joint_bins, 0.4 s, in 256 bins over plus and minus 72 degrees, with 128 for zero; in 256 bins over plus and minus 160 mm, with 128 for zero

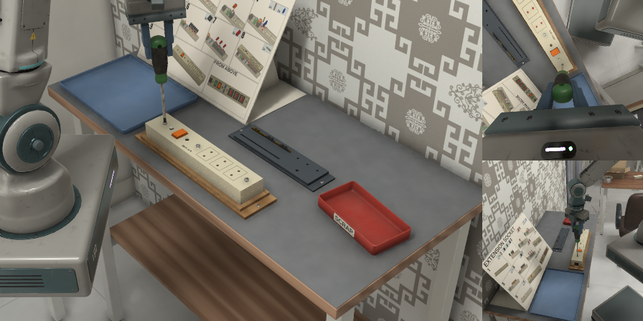R joints -48 12 15 119 -4 50 139, 250 354 224, -1 -1 -100, -96 -28 1, 31. Torso joints 580. Base. Camera 434 -976 951, -1 80 -60, 100 1 -1

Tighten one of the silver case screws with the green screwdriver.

128 127 128 127 128 130 128 50 128 128 128 128
